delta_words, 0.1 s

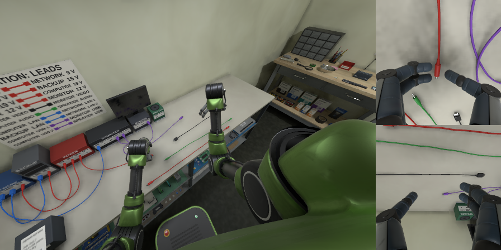R 122 555 580, -22 96 20, -68 0 -73, 83, tips 0 -51 146, 12 50 147, -12 49 147. L -246 732 363, -1 100 3, -25 -3 97, 21, tips 0 20 129, 12 -19 131, -12 -18 130. Base. Head -24 50. Camera 1601, 0 77 64, 100 0 0

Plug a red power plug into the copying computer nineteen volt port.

R right 0 tipaway 0 close 20t500511500i500489500m500488500 L down 19 near 1 tipaway 0 open 1t500500499i500500500m500500500 B500500500
